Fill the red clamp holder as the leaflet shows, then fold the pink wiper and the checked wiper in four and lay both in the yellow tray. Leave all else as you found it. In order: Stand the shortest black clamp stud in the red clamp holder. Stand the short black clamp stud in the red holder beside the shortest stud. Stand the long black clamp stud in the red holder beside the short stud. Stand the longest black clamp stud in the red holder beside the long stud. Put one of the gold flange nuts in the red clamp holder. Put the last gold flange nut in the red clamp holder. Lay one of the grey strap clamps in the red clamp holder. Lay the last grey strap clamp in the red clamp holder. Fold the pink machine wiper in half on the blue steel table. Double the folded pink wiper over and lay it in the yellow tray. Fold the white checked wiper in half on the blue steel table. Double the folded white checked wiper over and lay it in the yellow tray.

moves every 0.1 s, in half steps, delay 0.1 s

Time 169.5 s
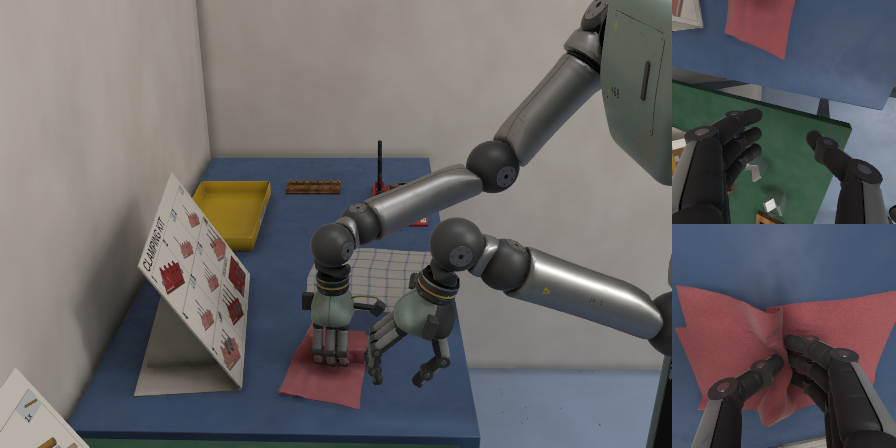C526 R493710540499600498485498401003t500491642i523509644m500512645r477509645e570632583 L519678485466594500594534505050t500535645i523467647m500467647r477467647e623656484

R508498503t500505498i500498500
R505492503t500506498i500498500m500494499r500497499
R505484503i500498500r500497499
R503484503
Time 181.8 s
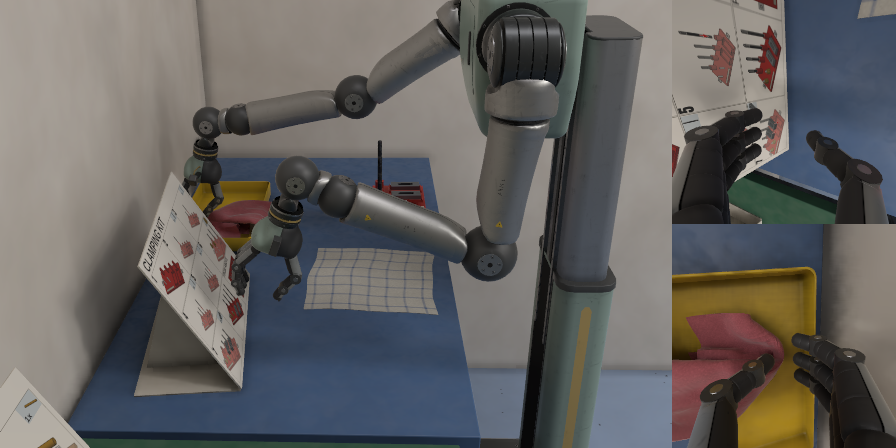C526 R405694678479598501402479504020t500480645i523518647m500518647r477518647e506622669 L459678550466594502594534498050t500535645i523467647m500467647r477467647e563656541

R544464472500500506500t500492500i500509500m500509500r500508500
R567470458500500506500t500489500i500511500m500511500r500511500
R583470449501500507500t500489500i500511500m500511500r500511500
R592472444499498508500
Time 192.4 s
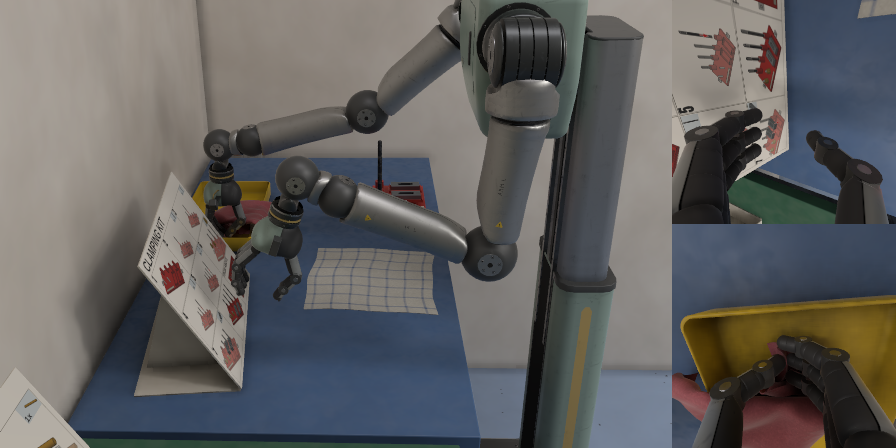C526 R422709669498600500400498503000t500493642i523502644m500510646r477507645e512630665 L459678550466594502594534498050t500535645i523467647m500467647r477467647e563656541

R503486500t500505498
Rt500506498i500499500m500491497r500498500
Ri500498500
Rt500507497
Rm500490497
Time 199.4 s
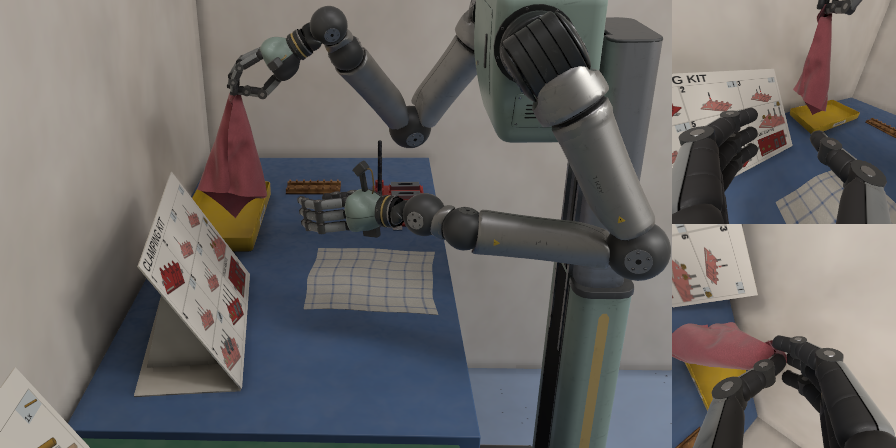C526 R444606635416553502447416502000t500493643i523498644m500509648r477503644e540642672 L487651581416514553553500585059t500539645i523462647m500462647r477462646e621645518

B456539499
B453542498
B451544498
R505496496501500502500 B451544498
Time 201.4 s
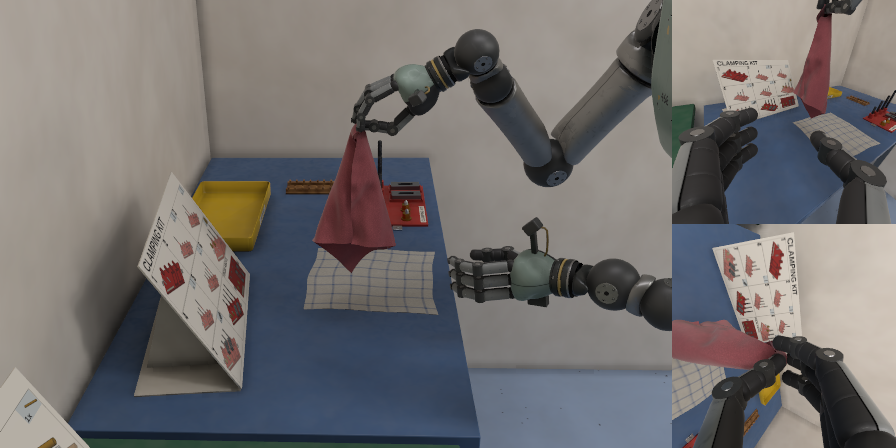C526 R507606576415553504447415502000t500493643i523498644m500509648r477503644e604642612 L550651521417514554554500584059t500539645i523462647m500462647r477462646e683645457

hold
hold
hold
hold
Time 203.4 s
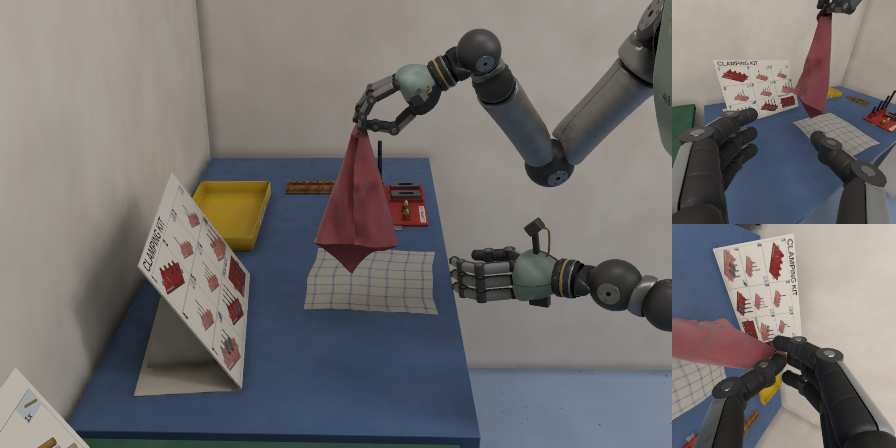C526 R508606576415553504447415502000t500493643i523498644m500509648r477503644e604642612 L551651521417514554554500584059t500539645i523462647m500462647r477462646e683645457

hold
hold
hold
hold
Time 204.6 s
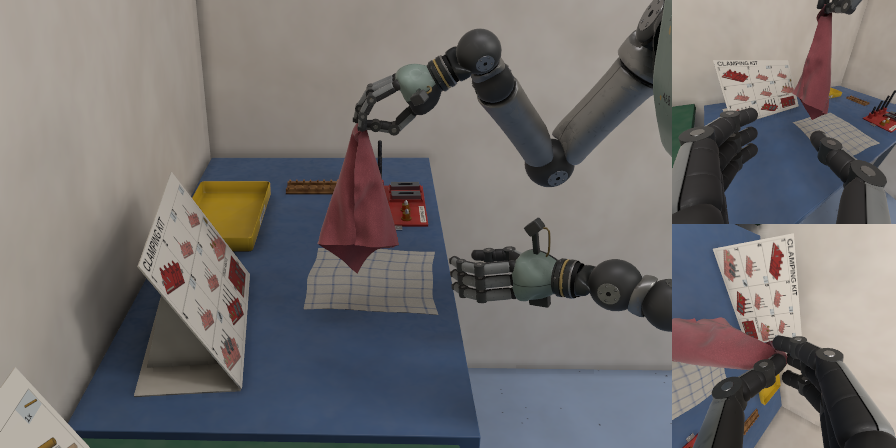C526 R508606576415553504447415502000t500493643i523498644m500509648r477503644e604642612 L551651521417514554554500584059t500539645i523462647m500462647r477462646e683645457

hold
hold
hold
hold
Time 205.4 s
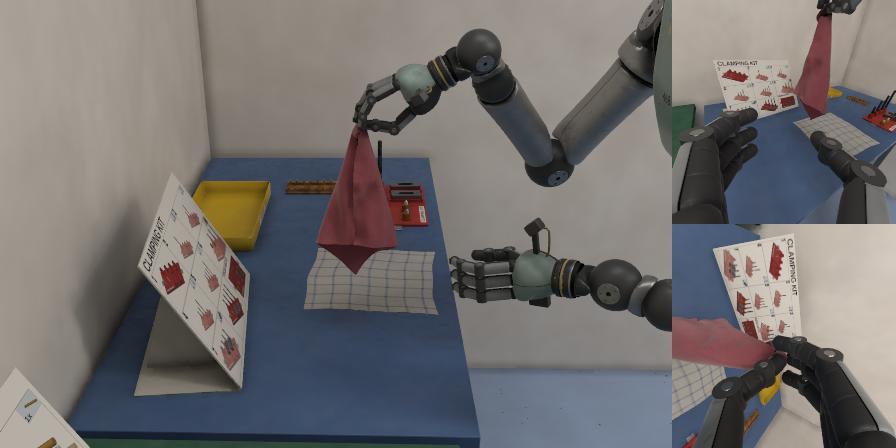C526 R508606576415553504447415502000t500493643i523498644m500509648r477503644e604642612 L551651521417514554554500584059t500539645i523462647m500462647r477462646e683645457

hold
hold
hold
hold
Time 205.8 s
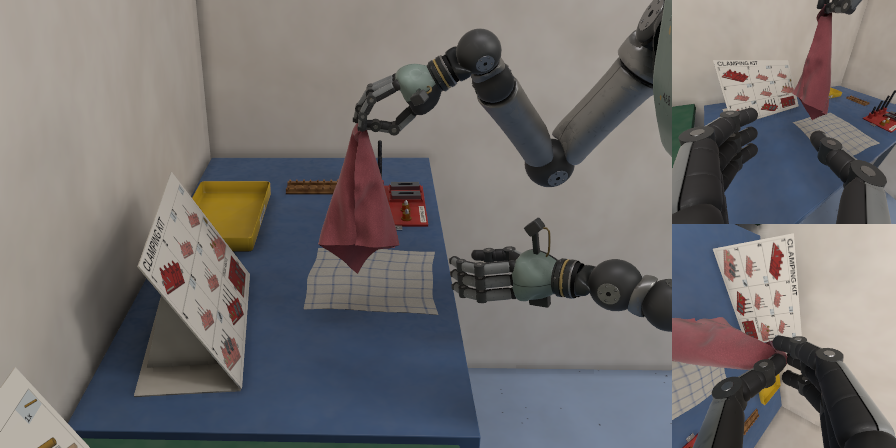C526 R508606576415553504447415502000t500493643i523498644m500509648r477503644e604642612 L551651521417514554554500584059t500539645i523462647m500462647r477462646e683645457

hold
hold
hold
hold
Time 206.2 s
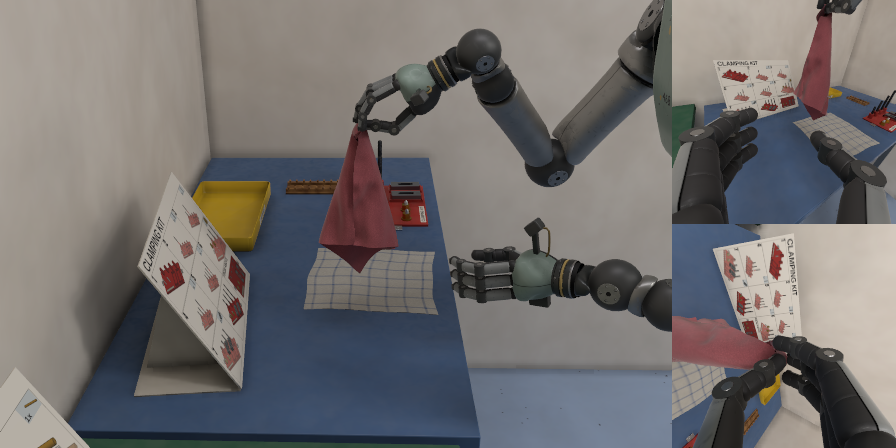C526 R508606576415553504447415502000t500493643i523498644m500509648r477503644e604642612 L551651521417514554554500584059t500539645i523462647m500462647r477462646e683645457

hold
hold
hold
hold
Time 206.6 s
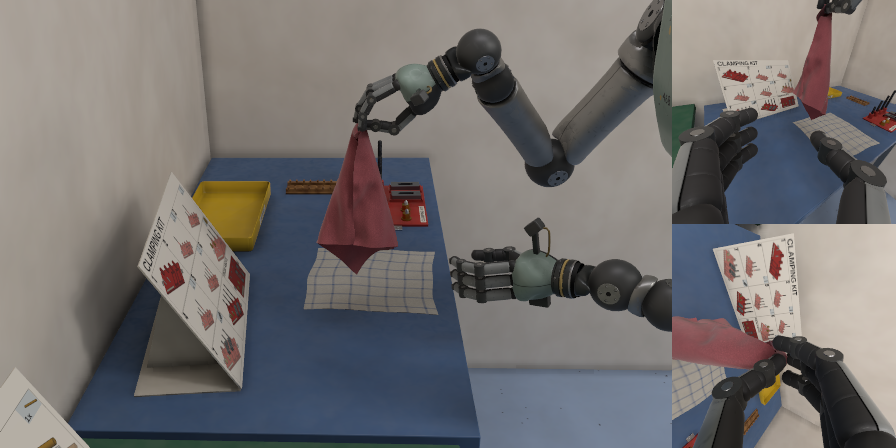C526 R508606576415553504447415502000t500493643i523498644m500509648r477503644e604642612 L551651521417514554554500584059t500539645i523462647m500462647r477462646e683645457

hold
hold
hold
hold
hold
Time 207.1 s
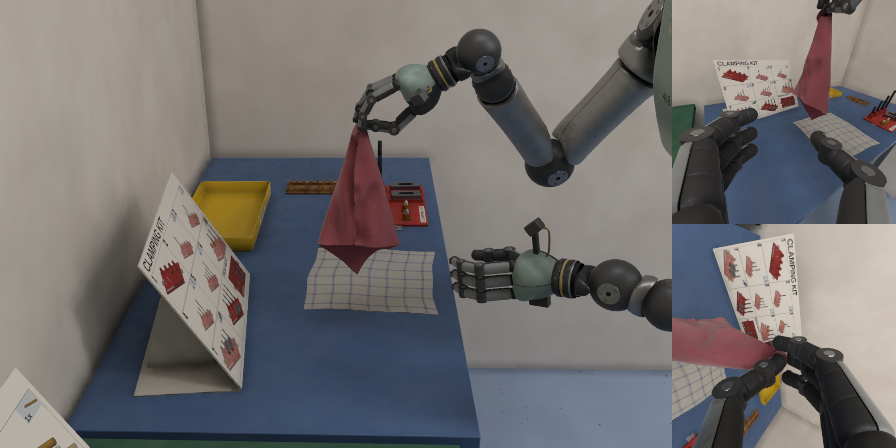C526 R508606576415553504447415502000t500493643i523498644m500509648r477503644e604642612 L551651521417514554554500584059t500539645i523462647m500462647r477462646e683645457

hold
hold
hold
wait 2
R490512482501490510500 L499500487500504503500t500498500i500502500m500502500r500501500
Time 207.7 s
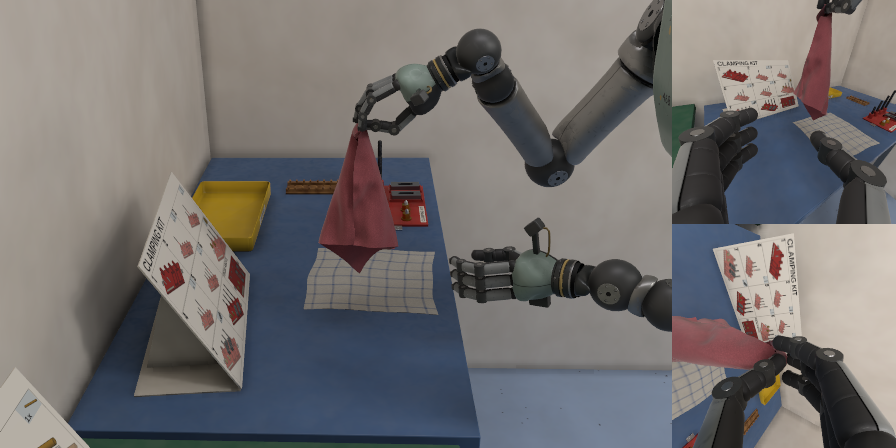C526 R508606576415553504447415502000t500493643i523498644m500509648r477503644e604642612 L551651521417514554554500584059t500539645i523462647m500462647r477462646e683645457

R477526464502480520500 L498504473501510504500t500495500i500505500m500505500r500505500
R477530459503476524500 L497504466502514506500
R484526458503474524500 L495502461504516505500t500495500i500505500m500505500r500505500
R498516462501474526500 L495502461503516503500t500495500i500505500m500505500r500505500
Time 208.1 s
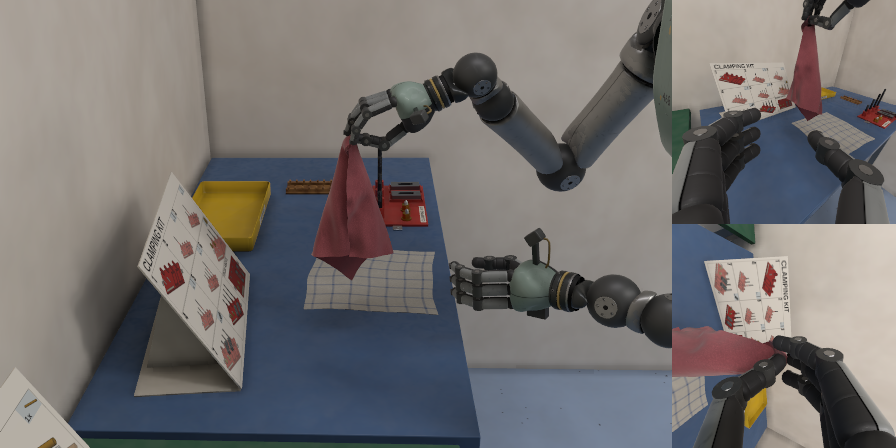C526 R503611569409541492459409494000t500493643i523498644m500509648r477503644e611645614 L550652515421511560561501579052t500536645i523466647m500466647r477466647e680645449

R511506467501474526500e554522501 L495500461501516504500t500495500i500505500m500505500r500505500
R523500475501474526500 L495498464501516504500t500498500i500501500m500501500r500501500
R531500478503472524500 L497500466501516502500t500493498i500504499m500504499r500503499
R536500477503470521500 L495500467500516500500t500499500i500501500m500501500r500501500
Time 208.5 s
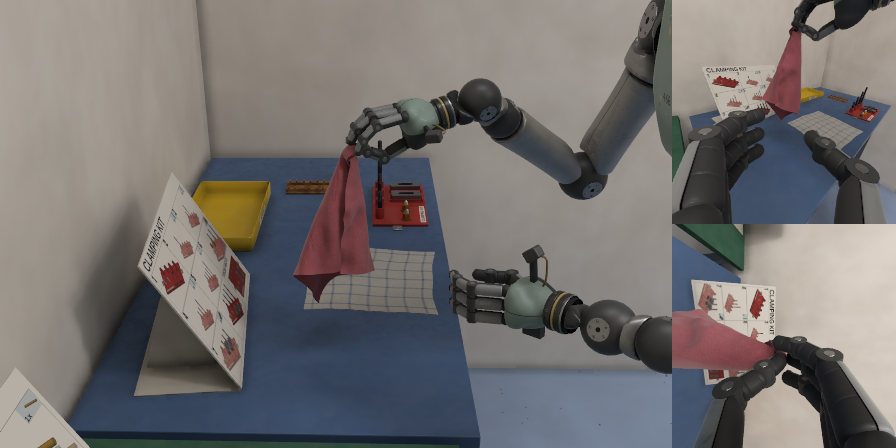C526 R506612561406524474479403487000t500493643i523498644m500509648r477503644e622650614 L548652507429508570570501571044t500532645i523470647m500470647r477470647e673642436

R533500477500468518500 L492498464498516501500t500495499i500503499m500503499r500502500
R527500476501468513500 L492498464500516503500t500500501i500501500m500501500
R521500476502466506500 L492498464501518502500i500500501
R515498481503464500500 L492496464500518500500i500499500
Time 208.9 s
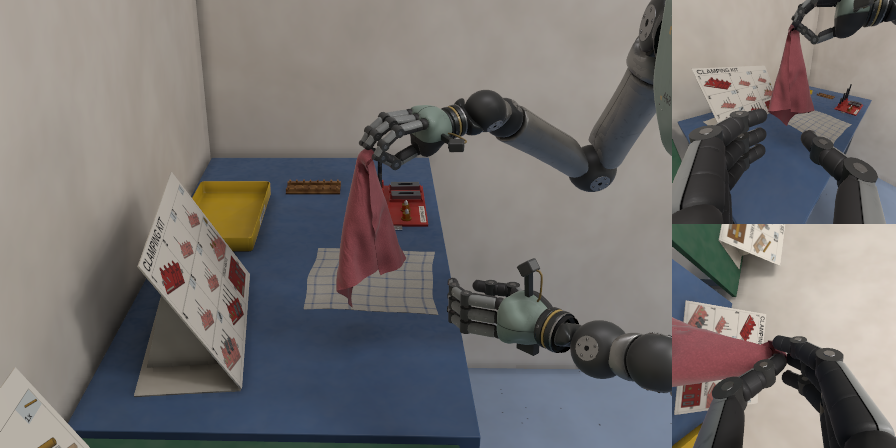C526 R512612555413513453494402482000t500493643i523498644m500509648r477503644e629649622 L547652499438507578578502562038t500529645i523473646m500472646r477472646e666639426

R512498487503464495500 L494494466500516500500t500501500
R515496492505466490500 L495496467500516500500
R519496494506466489500 L495494467500516500500
R523496493505466488500 L497494466499516498500
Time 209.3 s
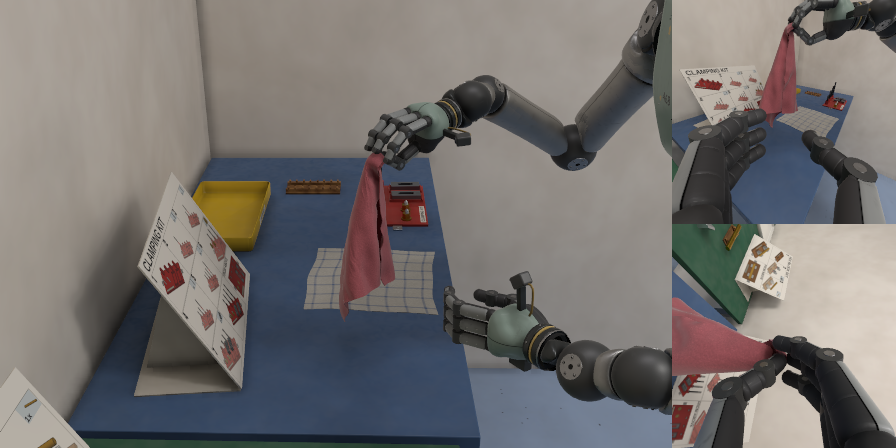C526 R515612552429519433495403478000t500493643i523498644m500509648r477503644e622641633 L545651492449507585586502551039t500530645i523472646m500472646r477472646e658635417

R526496493507468486500 L498494464499516498500
R530488495508468485500 L497492466499514498500
R534478497507470483500 L496492469500512497500
R535474504508472482500 L497492476500510497500
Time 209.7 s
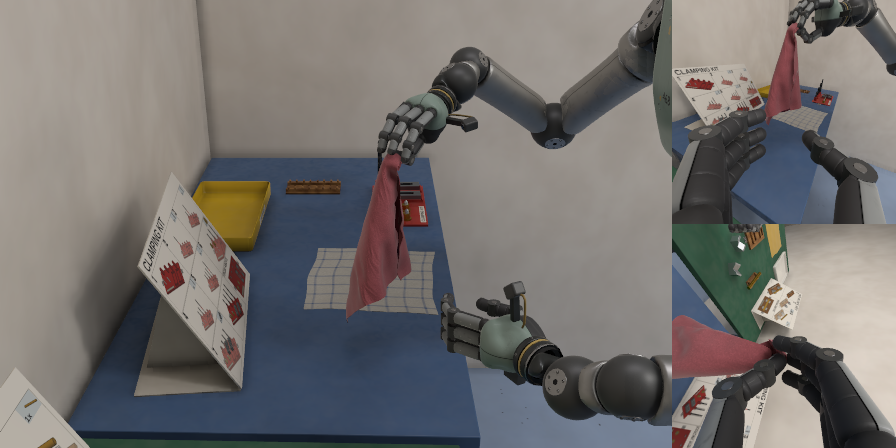C526 R522611550450529419491405471000t500493643i523498644m500509648r477503644e612631641 L544650484458508591591501542039t500530645i523472646m500472646r477472646e651629410

R533476508508478482500 L501492483500506500500
R521484508505488488500 L502494490
R508492503502494496500 L503498497500502500500
L503498503
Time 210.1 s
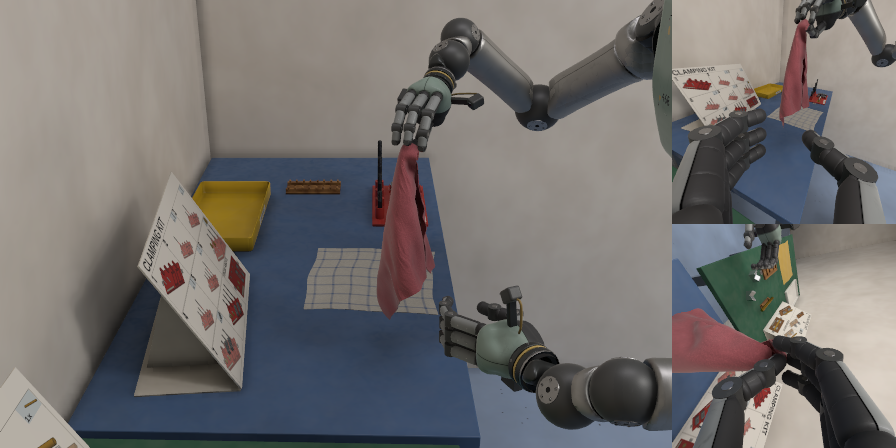C526 R527607551464538415485407465000t500493643i523498644m500509648r477503644e604622645 L544649481462509592592500538039t500530645i523472646m500472646r477472646e647626407

R503498500
hold
L503498500
hold
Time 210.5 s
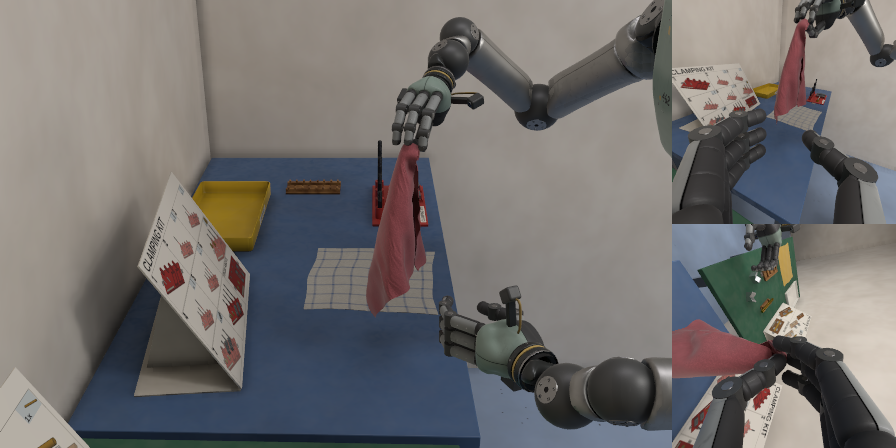C526 R527607551465538414485407465000t500493643i523498644m500509648r477503644e604622645 L544649481463509592593500537039t500530645i523472646m500472646r477472646e647626407

R503498503
hold
hold
hold
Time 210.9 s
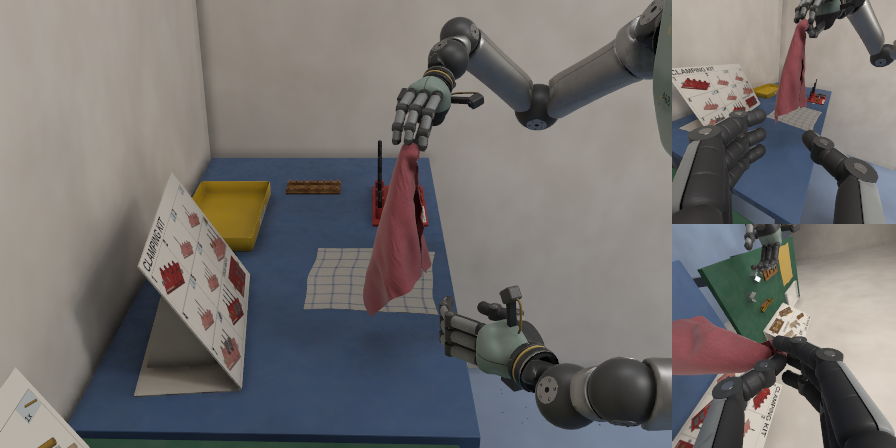C526 R527607551465538414485407465000t500493643i523498644m500509648r477503644e604622645 L544649481463509592593500538039t500530645i523472646m500472646r477472646e647626407

hold
hold
hold
hold
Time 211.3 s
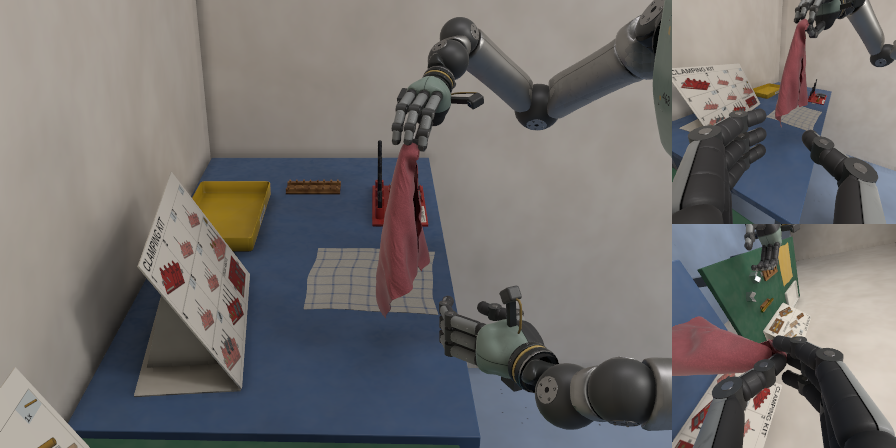C526 R527607551465538414485407465000t500493643i523498644m500509648r477503644e604622645 L544649481463509592593500538039t500530645i523472646m500472646r477472646e647626407

hold
hold
hold
hold
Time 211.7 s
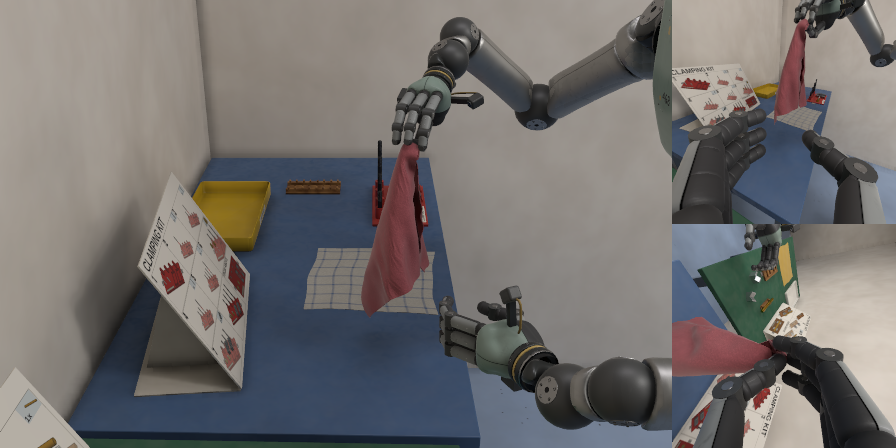C526 R527607551465538414485407465000t500493643i523498644m500509648r477503644e604622645 L544649481463509592593500538039t500530645i523472646m500472646r477472646e647626407

hold
hold
hold
hold
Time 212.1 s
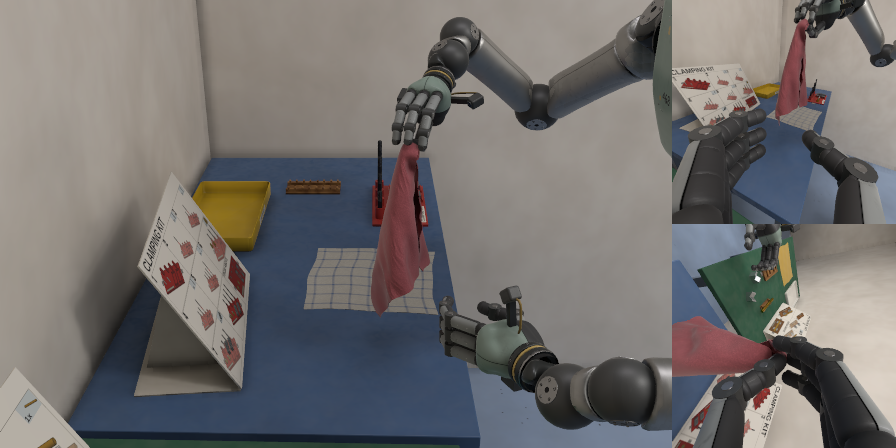C526 R527607551465538414485407465000t500493643i523498644m500509648r477503644e604622645 L544649481463509592593500538039t500530645i523472646m500472646r477472646e647626407

hold
hold
hold
hold
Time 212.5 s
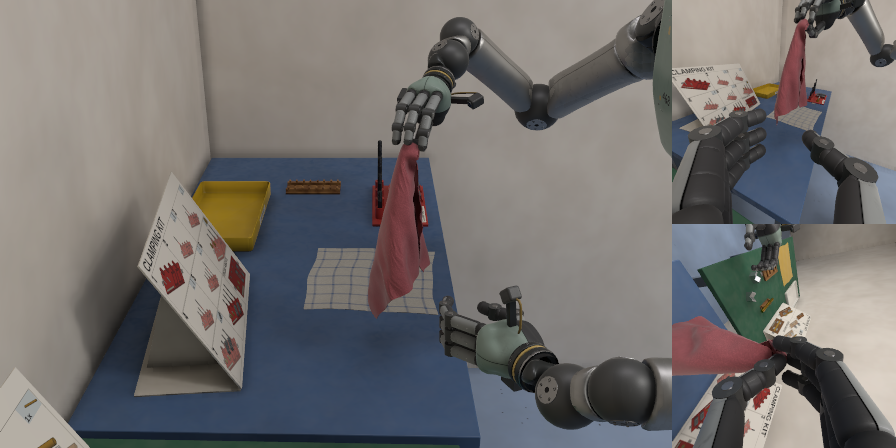C526 R527607551465538414485407465000t500493643i523498644m500509648r477503644e604622645 L544649481463509592593500538039t500530645i523472646m500472646r477472646e647626407

hold
hold
hold
hold
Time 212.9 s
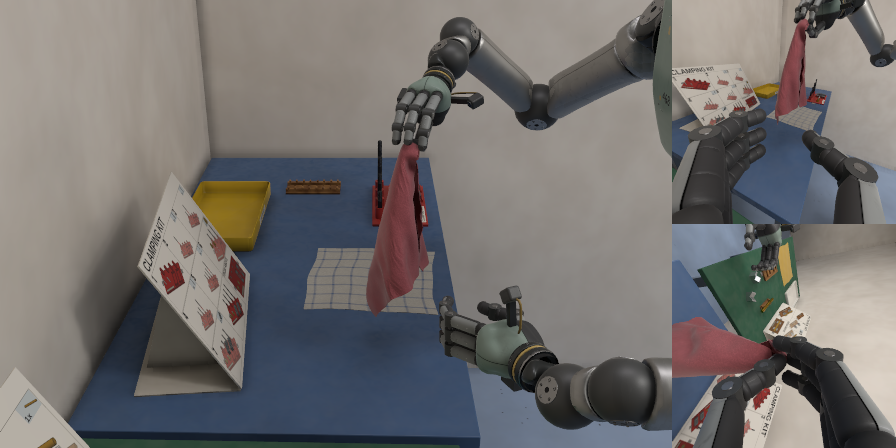C526 R527607551465538414485407465000t500493643i523498644m500509648r477503644e604622645 L544649481463509592593500538039t500530645i523472646m500472646r477472646e647626407

hold
hold
hold
hold
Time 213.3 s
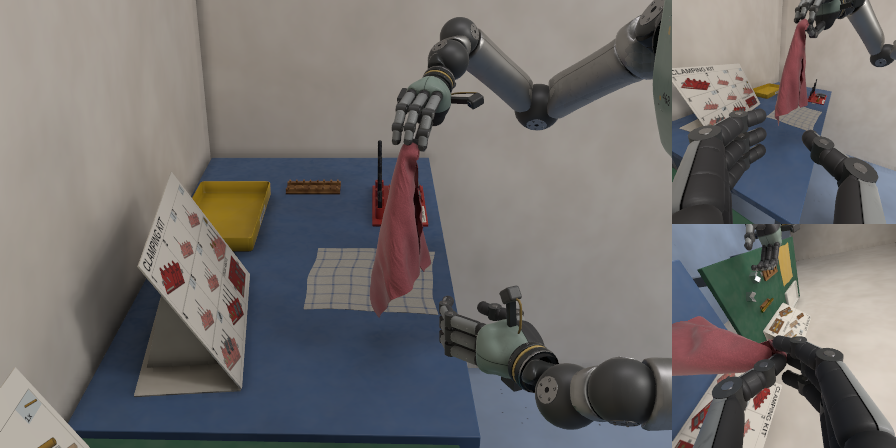C526 R527607551465538414485407465000t500493643i523498644m500509648r477503644e604622645 L544649481463509592593500538039t500530645i523472646m500472646r477472646e647626407

hold
hold
hold
hold
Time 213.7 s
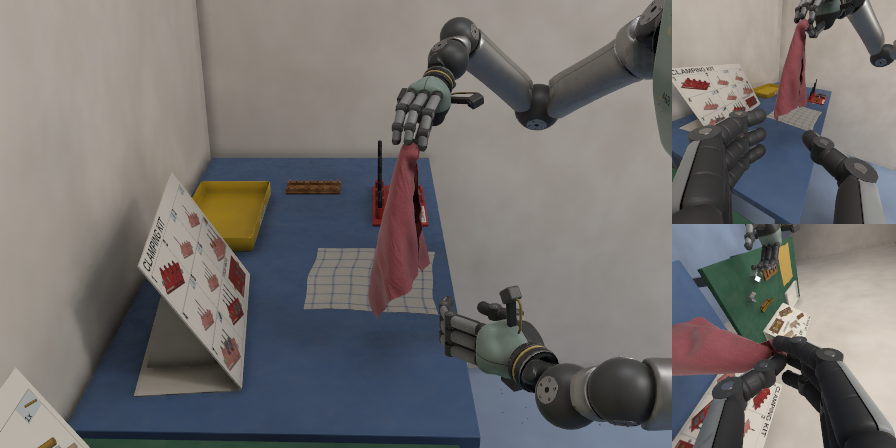C526 R527607551465538414485407465000t500493643i523498644m500509648r477503644e604622645 L544649481463509592593500538039t500530645i523472646m500472646r477472646e647626407

hold
hold
hold
hold
L502500506t500499500
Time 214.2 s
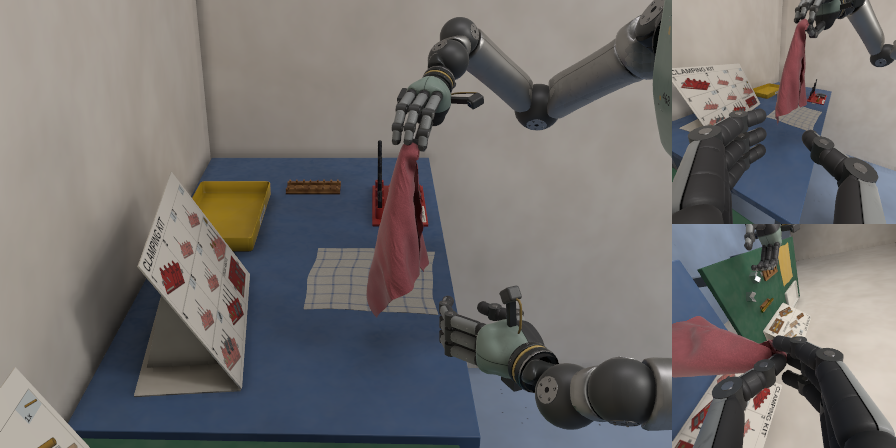C526 R527607551465538414485407465000t500493643i523498644m500509648r477503644e604622645 L544649481463509592593500538039t500530645i523472646m500472646r477472646e647626407

L504504526
L507510550497498500500t500495499i500502500m500502500r500502500
L507514571497496500500t500498500i500501500m500501500r500501500
L506518583497496500500t500498499
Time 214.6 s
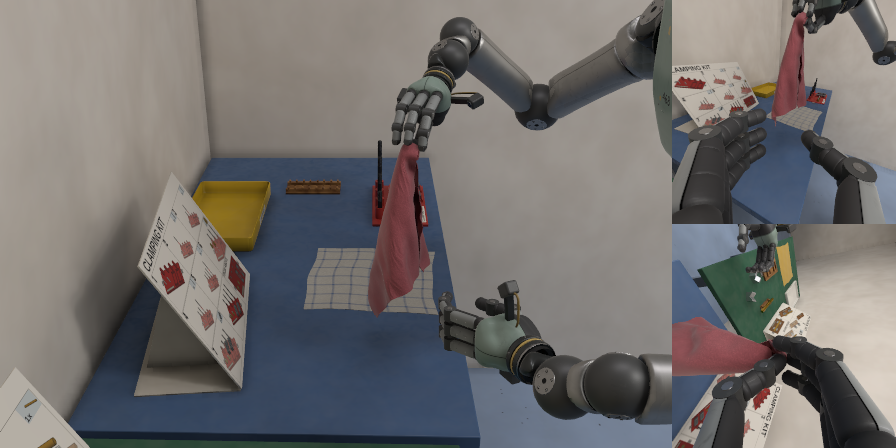C526 R527607551465538414485407465000t500493643i523498644m500509648r477503644e604622645 L544651488462510592592500538037t500528645i523472646m500473646r477473646e647629409

L507518587496496498500t500494499i500503500m500503500r500503500
L508520586t500501500i500501500m500501500r500501500
L507520587497498500500
L507518584497496500500
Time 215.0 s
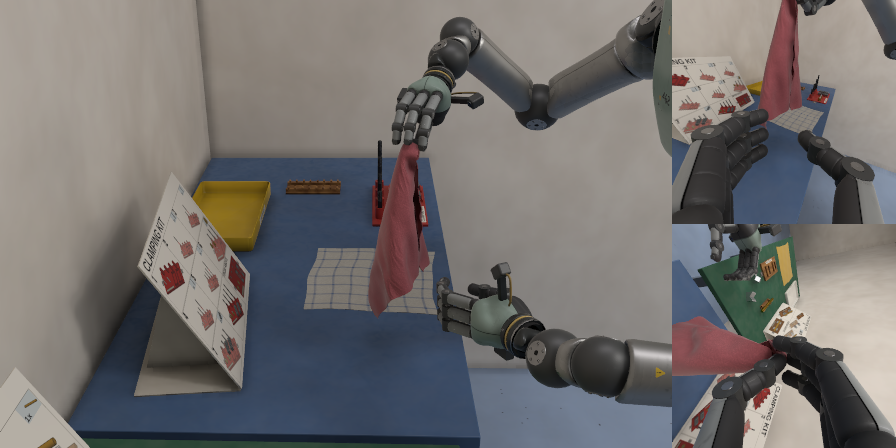C526 R527607551465538414485407465000t500493643i523498644m500509648r477503644e604622645 L545655507460512591591500540033t500525644i523474646m500475646r477474646e647637418

L506516583496496498500
L501516577
L493510559
L489506542
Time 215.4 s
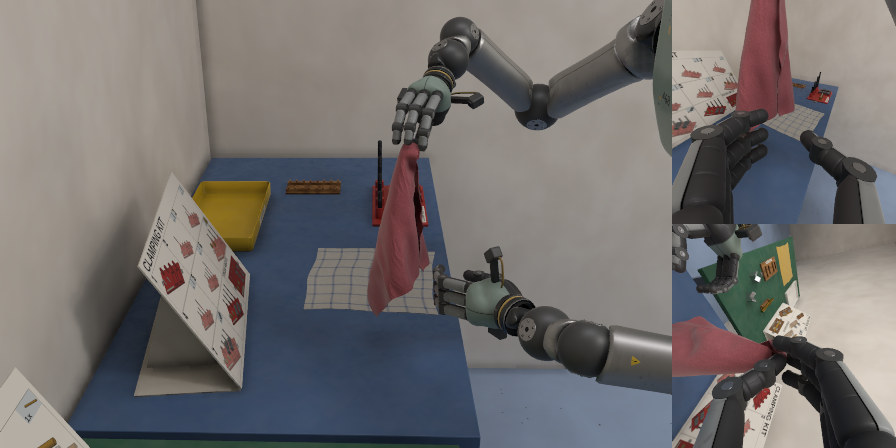C526 R527607551465538414485407465000t500493643i523498644m500509648r477503644e604622645 L545659524458514590591500542035t500528645i523474646m500475646r477474646e645644428

L485504532
L485502529
L484500527
L481500527
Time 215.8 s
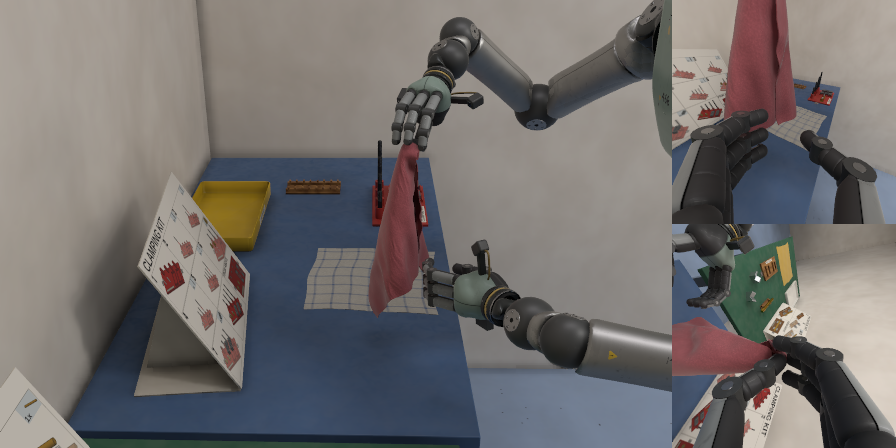C526 R527607551465538414485407465000t500493643i523498644m500509648r477503644e604622645 L541660532458514590591500542035t500528645i523474646m500475646r477474646e640647434

L480502526
L481500527
L480500526
L483500526
